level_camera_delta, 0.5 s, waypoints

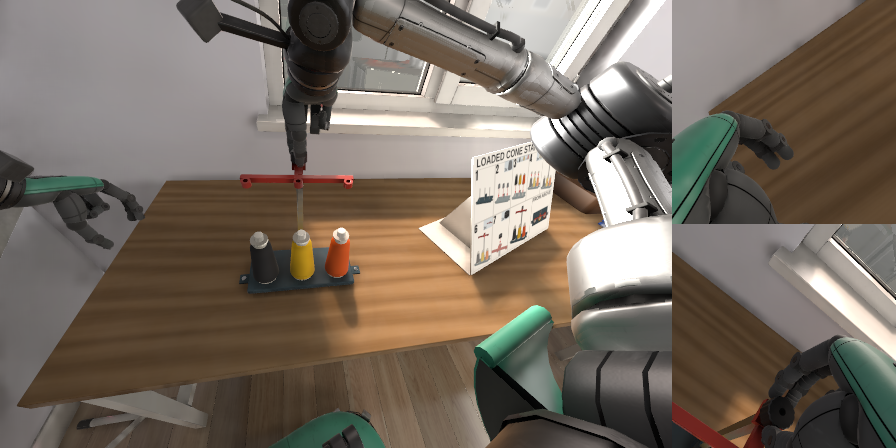R -47 184 359, -1 100 0, -19 -1 98, 22, tips 15 28 124, 24 64 125, 6 65 125, -10 41 58, -21 40 53. L -376 333 298, 22 98 -1, -3 0 -100, 58, tips 15 -10 125, 24 -83 126, 6 -83 126, -10 -40 66, -22 -40 59. Base. Head -28 34. Camera 476, 6 69 72, 100 -9 0

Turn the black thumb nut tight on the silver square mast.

R500499501500525500486t502510498i499495499m500495499r500502499l500501499 L500500500500500500501t500501500i500500500m500500500r500500500l500500500 B500500500
